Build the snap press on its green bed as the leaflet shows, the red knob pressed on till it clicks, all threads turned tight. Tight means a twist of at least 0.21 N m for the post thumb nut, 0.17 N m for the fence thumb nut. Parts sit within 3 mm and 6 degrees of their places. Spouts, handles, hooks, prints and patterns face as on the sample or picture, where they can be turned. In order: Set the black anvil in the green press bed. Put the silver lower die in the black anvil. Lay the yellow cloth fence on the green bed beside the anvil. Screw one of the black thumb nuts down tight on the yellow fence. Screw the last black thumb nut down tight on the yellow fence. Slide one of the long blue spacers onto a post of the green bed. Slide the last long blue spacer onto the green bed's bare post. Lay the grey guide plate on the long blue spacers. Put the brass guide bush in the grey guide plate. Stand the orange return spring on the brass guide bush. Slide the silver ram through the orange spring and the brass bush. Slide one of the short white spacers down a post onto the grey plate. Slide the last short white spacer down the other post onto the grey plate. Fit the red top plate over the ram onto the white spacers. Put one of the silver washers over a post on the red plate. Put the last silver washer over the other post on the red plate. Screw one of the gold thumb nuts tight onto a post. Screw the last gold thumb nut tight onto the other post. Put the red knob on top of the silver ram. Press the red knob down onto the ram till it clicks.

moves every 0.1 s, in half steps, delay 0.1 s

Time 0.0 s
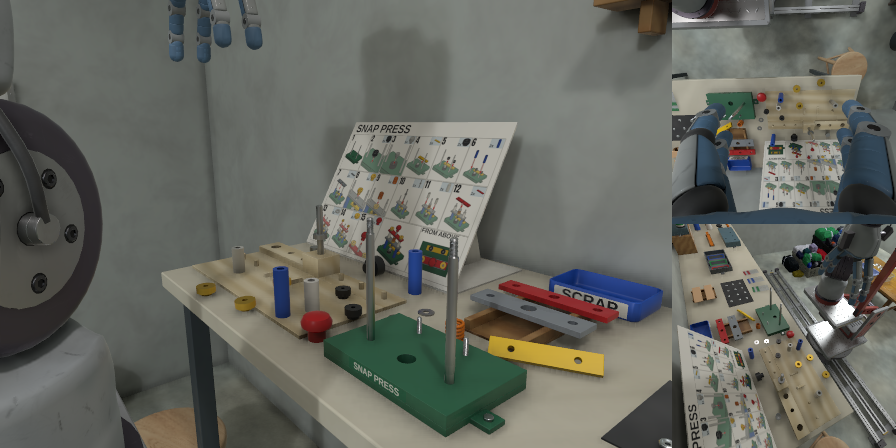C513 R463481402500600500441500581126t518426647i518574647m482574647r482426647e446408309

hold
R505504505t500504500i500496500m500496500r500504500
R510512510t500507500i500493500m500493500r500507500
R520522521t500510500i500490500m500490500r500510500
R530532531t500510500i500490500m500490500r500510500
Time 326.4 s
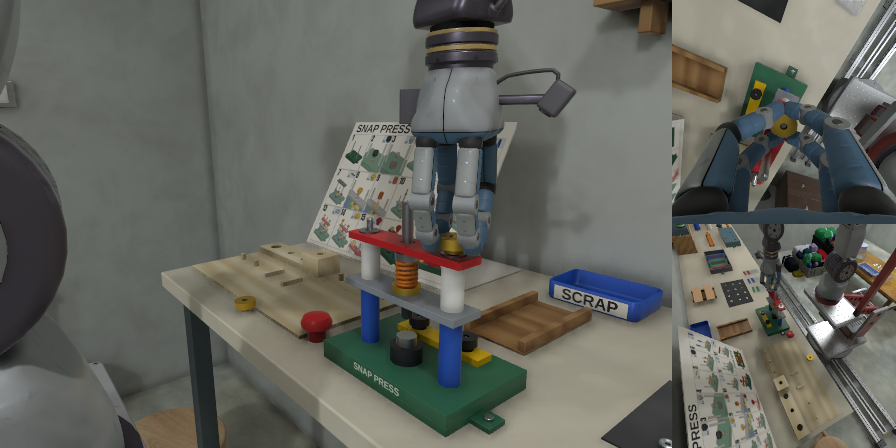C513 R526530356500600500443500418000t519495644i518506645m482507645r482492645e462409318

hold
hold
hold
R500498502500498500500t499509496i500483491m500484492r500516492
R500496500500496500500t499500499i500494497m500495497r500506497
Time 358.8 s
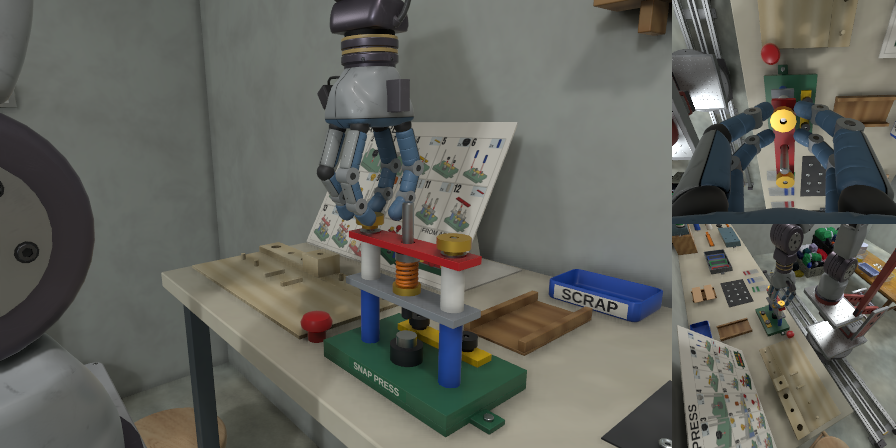C513 R509528380500600500574500567022t518481647i518519646m482519647r482481646e458409322

R500500500500380500500
R500500500500380498500
R500500500500380498500
R498500500498380500500
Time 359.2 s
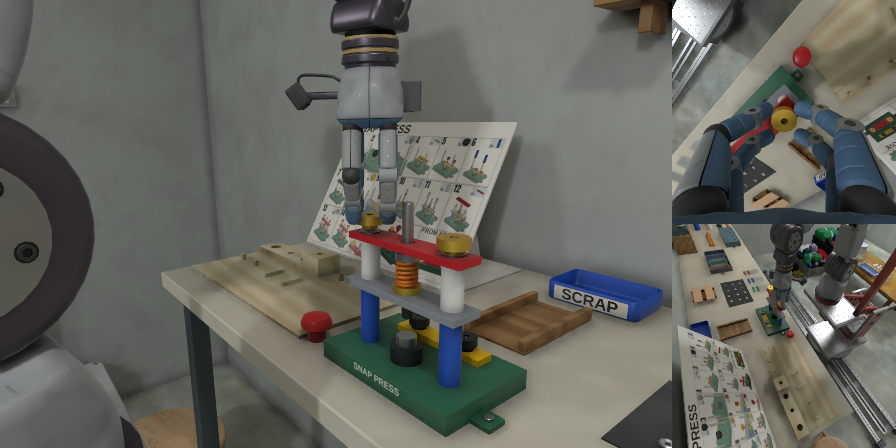C513 R509528380500600501500499600022t518481647i518519646m482519647r482481646e458409322

R500500500498380500500
R500500500500380500500
R500500500500382500500
R500500500500382500500
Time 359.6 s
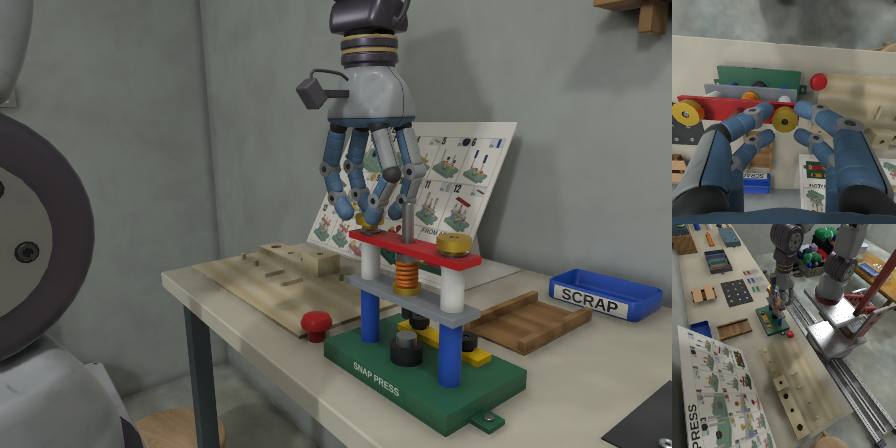C513 R509527380500600500426500567022t518481647i518519646m482519647r482481646e458409322

R500500500500380500500
R500502500500380500500
R500506500500384498500
R500510500500398498500
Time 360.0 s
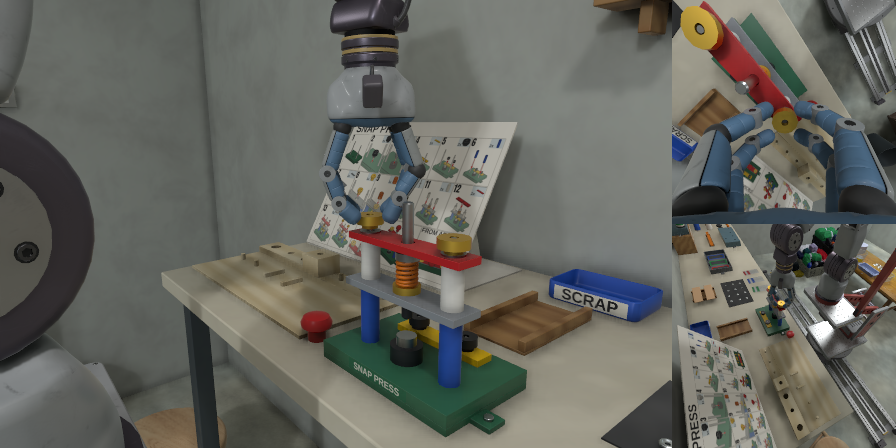C513 R509528380500600500400500492022t518481647i518519646m482519647r482481646e458409322

R500512500500420500500
R500508500500454500500
R500504500500482500500
R500500500
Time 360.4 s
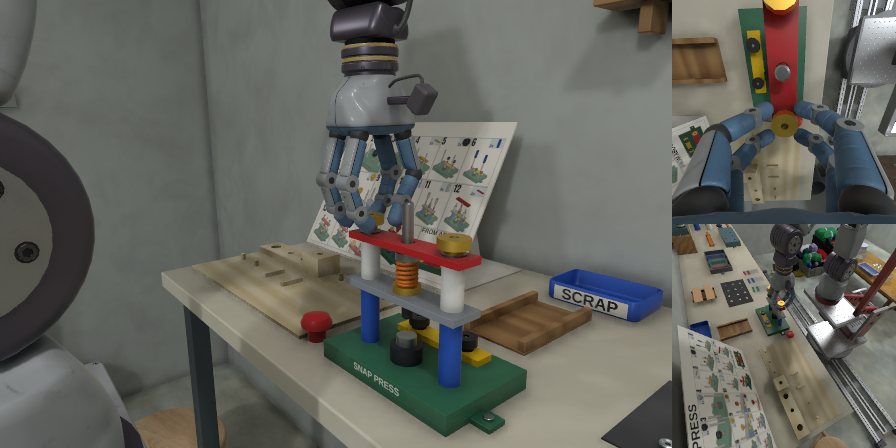C513 R509530380500600500420500440022t518481647i518519646m482519647r482481646e459409323

hold
hold
Rt500504500i500497500m500496500r500503500
Rt500505500i500496500m500495500r500504500
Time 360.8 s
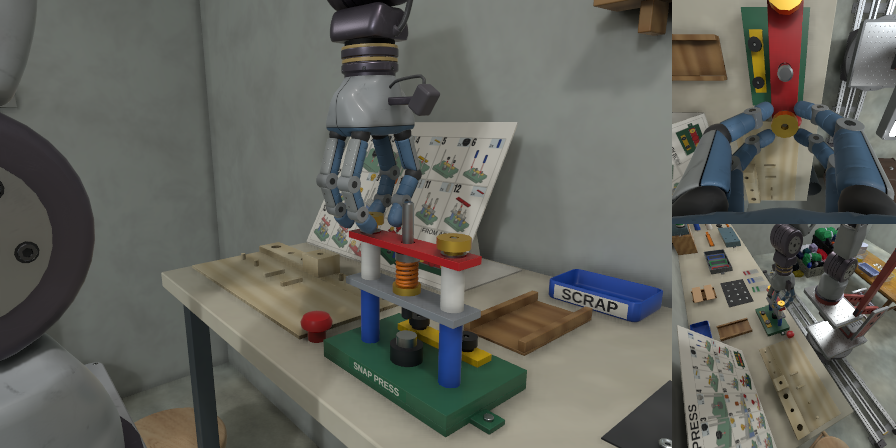C513 R509530380500600500421501439022t518481647i518519646m482519647r482481646e459409323

Rt500505500i500496500m500494500r500505500
Rt500505500i500496500m500494500r500505500
Rt500505500i500496500m500494500r500505500
Rt500505500i500496500m500499499r500505500
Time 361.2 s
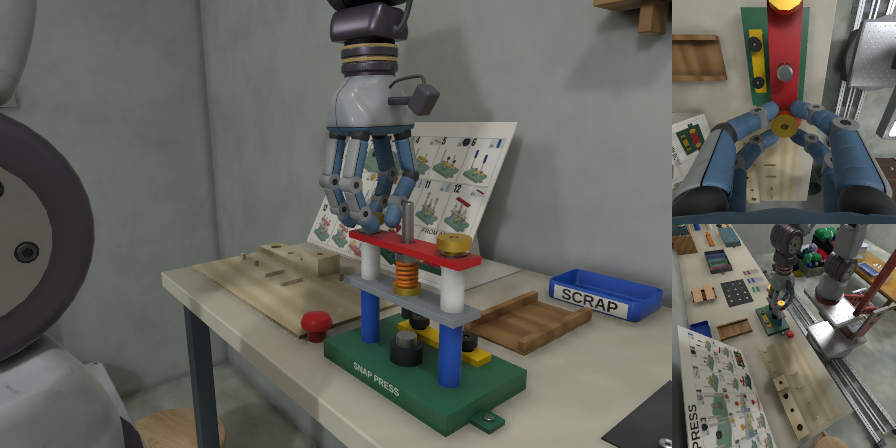C513 R509530380500600500421501439011t518488647i518515646m482514647r482486646e459409323

Rt500505500i500495500m500500499r500505500
Rt500500499i500495500r500499500
Rt500504498i500495498m500491497r500506498
Rt500510495i500487493m500482493r500514493
Rt500513494i500485492m500481492r500518492
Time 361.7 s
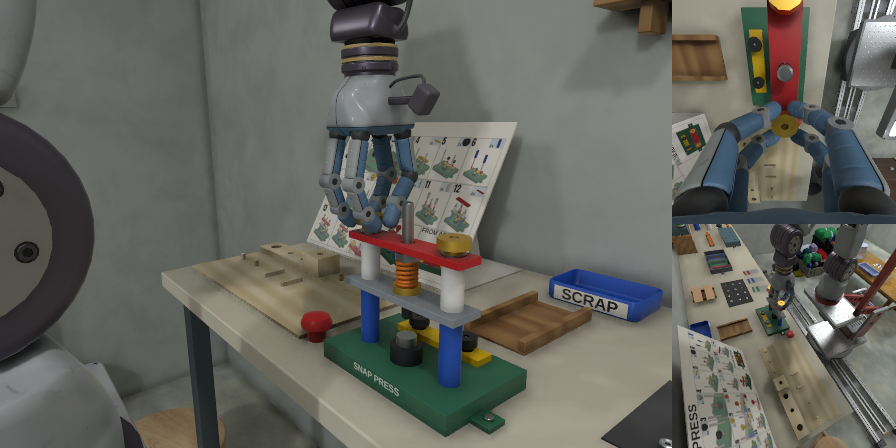C513 R509530380500600500421501439006t518490647i518512647m482514647r482488647e459409323

Rt500511495
R500498500500516500500t500510495m500482492
R500498500500544500500t499508496i500485493m500481492r500517492
R500498500500576500500t499508496i500484493m500480491r500519491
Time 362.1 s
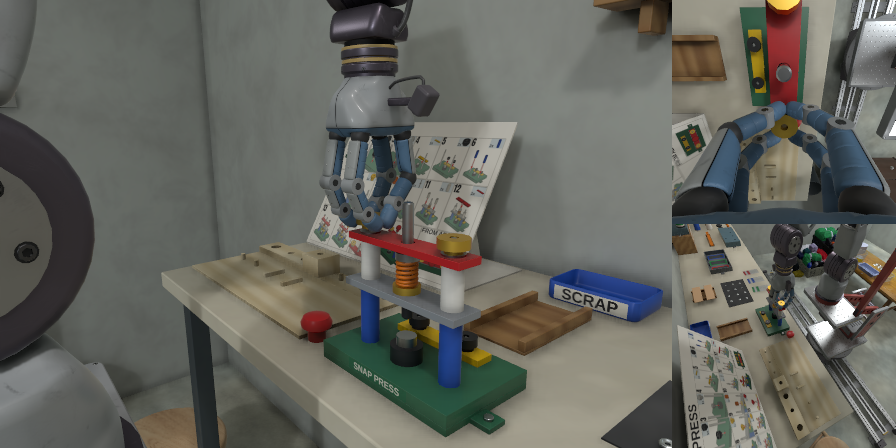C513 R509530380500600500419500441000t519496644i518509645m482512646r482489646e459409323

R500498500500604500500t499510495i500482491m500478489r500521490
R502498502500620500500i500481491m500477489r500522489
R502498502500624500500
R502498502500624500500
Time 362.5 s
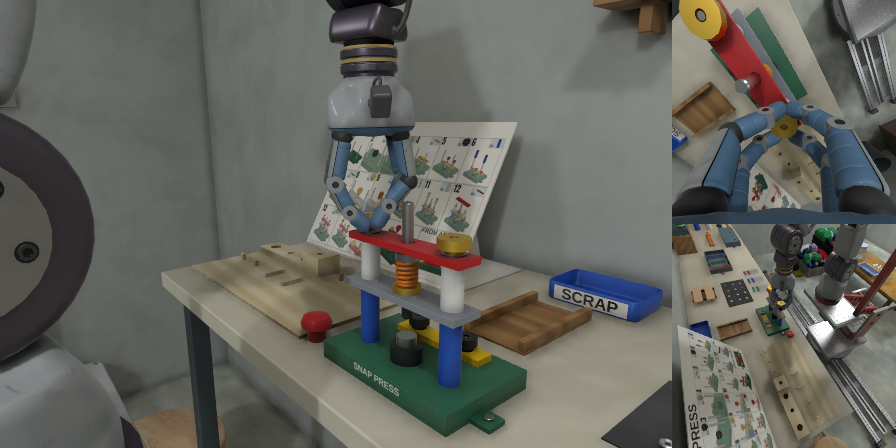C513 R509530380500600500400500502000t519497644i518509645m482511646r482490646e459409323

R502498502500626500500i500481490
R502498502500626500500
R502498500500626500500
R504498499500626500500
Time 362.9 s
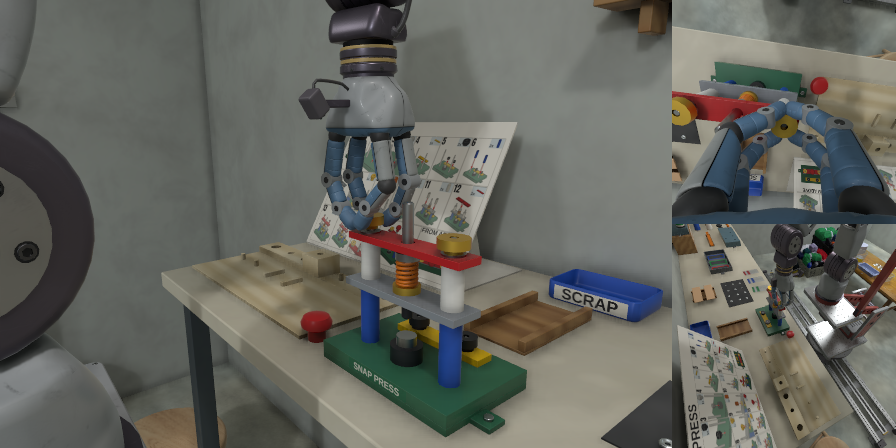C513 R508530380500600500437500577000t519497644i518509645m482511646r482490646e459409323

R504498499500626500500
R504498499500626500500
R504498499500626500500
R504498499500626500500
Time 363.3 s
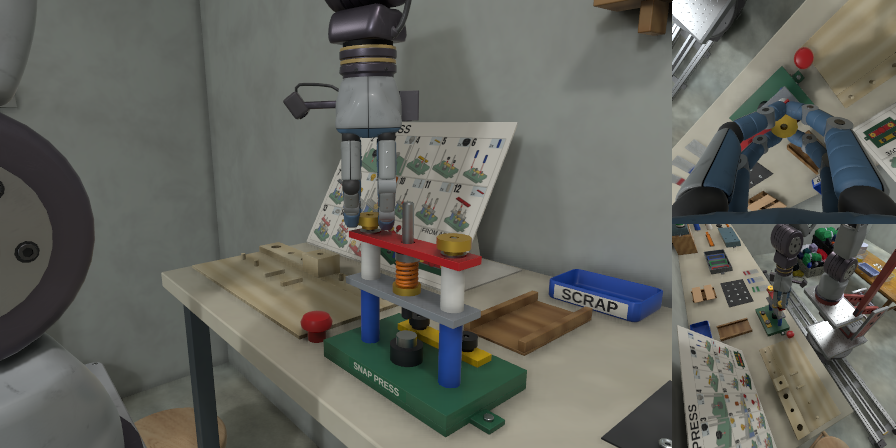C513 R508530380500600500518500598000t519497644i518509645m482511646r482490646e459409323

R502498498500624500500
R502498498500624500500
R502498498500626500500
R502498498500626500500
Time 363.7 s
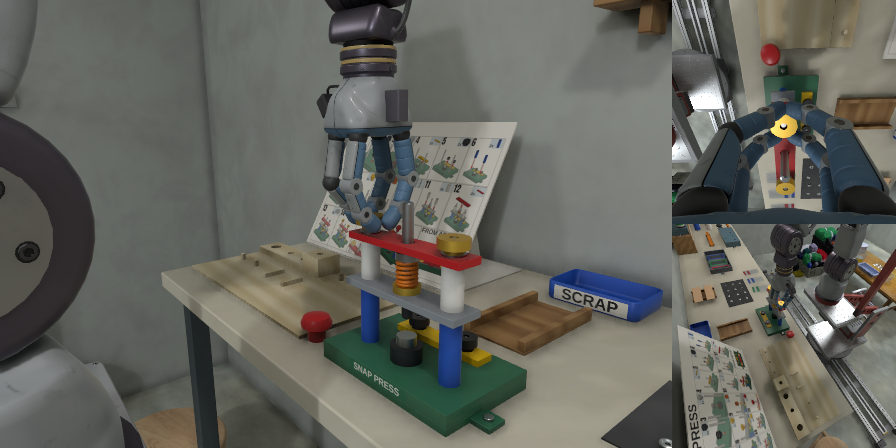C513 R509530380500600500586500550000t520496644i518508645m482510646r482490646e459409323

R502498498500626500500
R502498498500626500500
R502498498500626500500
R502498498500626500500
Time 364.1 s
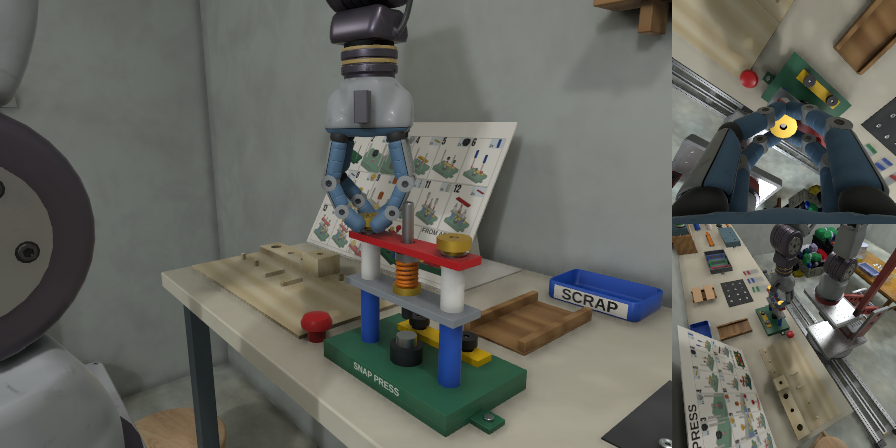C513 R509530380500600500594500466000t520496644i518508645m482510646r482490646e459410324

R500498498502626500500m500478489
R500498498502626500500
R500498500500624500500
R500498500500624500500
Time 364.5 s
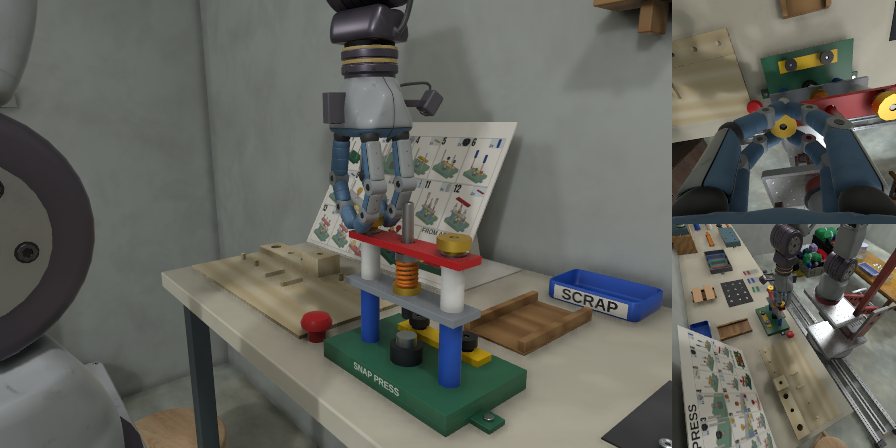C513 R509530380500600501535501406000t520496644i518508645m482510646r482490646e459409323

R500498500500626500500
R502498500500600500500
R502498500500554500500
hold
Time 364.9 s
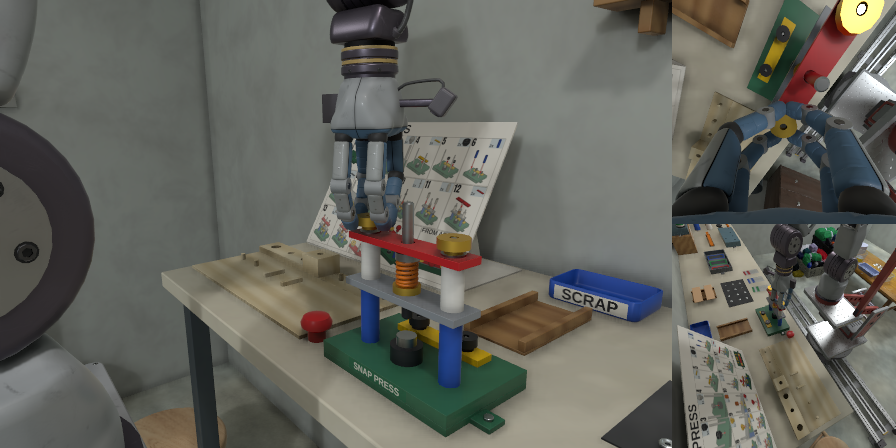C513 R509530380500600500456500410000t519496644i518508645m482510646r482490646e459409323

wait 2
Rt499508495i500485492m500480490r500519490
R502496502t499499499i500495497m500491496r500508496
R502494502500496500500t499488502i500507501m500504500r500496500
R502494502500490500500t499485502i500511501m500508500r500492500
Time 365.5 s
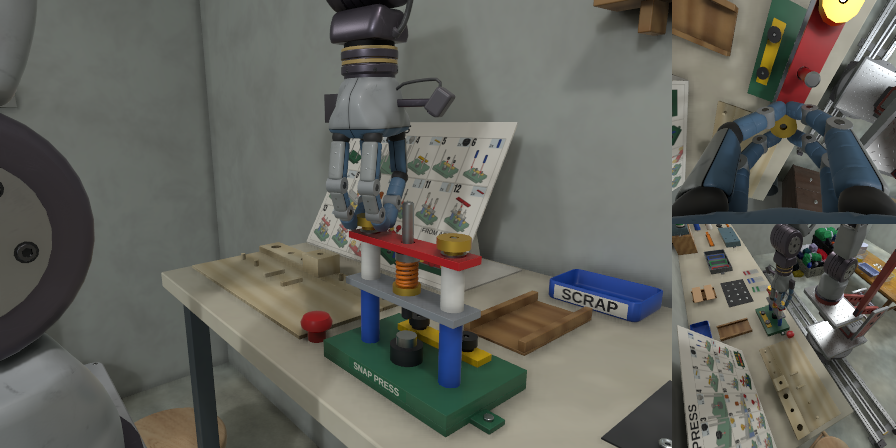C513 R509530380500600500449500414000t519496644i518508645m482511646r482489646e459409323

R500490500500468498500t499485503i500512502m500509500r500491501
R500488500500442498500t499491501i500508501m500507500r500493500
R500490500500412500500t500498500i500503500m500503500r500497500
R500496500500392500500t500501500i500499500m500499500r500500499
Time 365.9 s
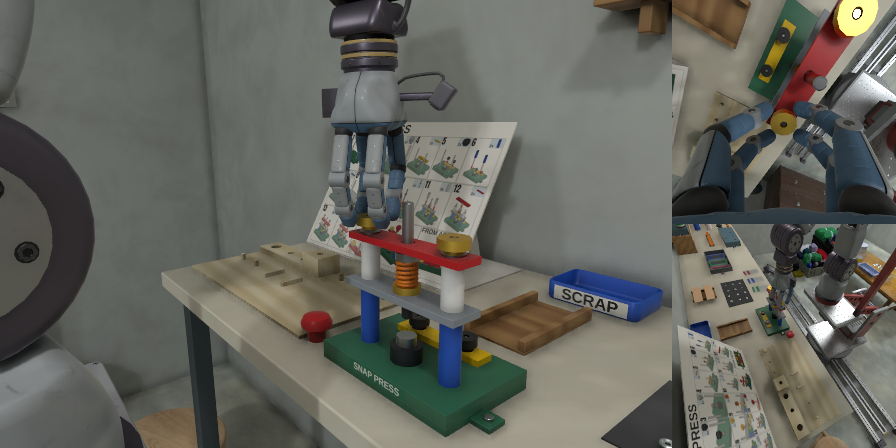C513 R509528380501600500468501405024t518480647i518520647m482520646r482481647e458409322

R500500500500384500500i500499500m500499500r500501500
R500500500500382500500m500499500
R500502500498380500500
R500500500500380500500
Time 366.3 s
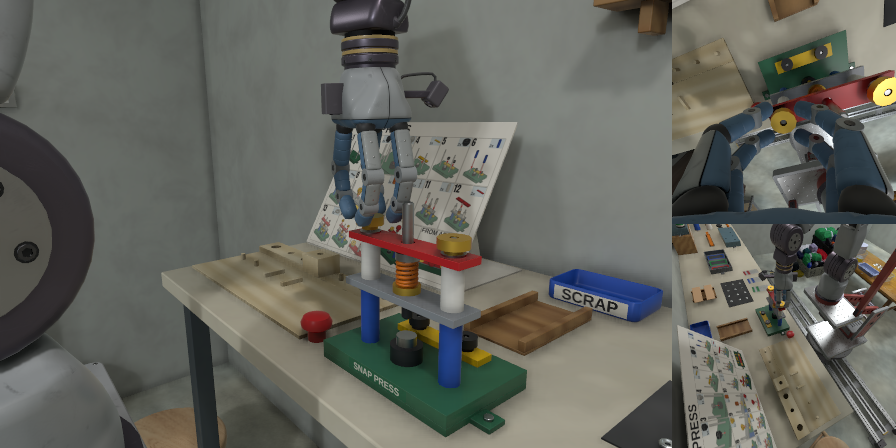C513 R509528380500600500543500410023t518481647i518519647m482519646r482481646e458409322

R500500500500380500500
R500500500500380500500
R500500500500380498500
R500500500500380500500
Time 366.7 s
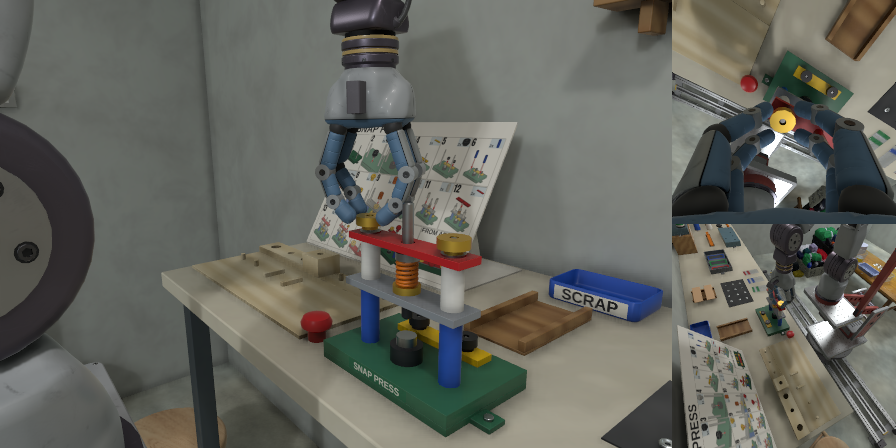C513 R509528380500600500596500471023t518481647i518519647m482519646r482481646e458409322

R500500500500380500500
R500500500500380500500
R500500500500382500500
R500500500500382500500
